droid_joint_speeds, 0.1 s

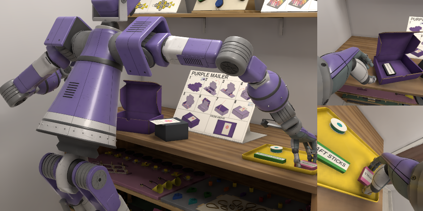R joints 53 93 -75 82 47 -15 44, 357 -647 21, -6 -24 -97, 97 -26 0, 64, tips 15 7 125, 24 86 125, 6 86 125, -10 41 66. L joints -14 42 39 127 73 -60 26, 356 341 132, 15 -56 -82, -96 -27 0, 31, tips 15 -24 125, 24 -70 126, 6 -70 125, -10 -40 66. Torso joints 467. Base. Camera -1154 -1120 524, 79 58 -19, 59 -81 0

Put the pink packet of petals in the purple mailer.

[0.00, 0.00, 0.00, 0.00, 0.00, 0.00, 0.00, 0.42, 0.000, 0.018, 0.000, 0.000, -0.025, 0.000, 0.000, -0.026, 0.000, 0.000, 0.000, 0.000, 0.00, 0.00, 0.00, 0.00, 0.00, 0.00, 0.00, 0.67, 0.000, 0.000, 0.000, 0.000, 0.000, 0.000, 0.000, 0.000, 0.000, 0.000, 0.000, 0.000, 0.000, 0.000, 0.000, 0.00]
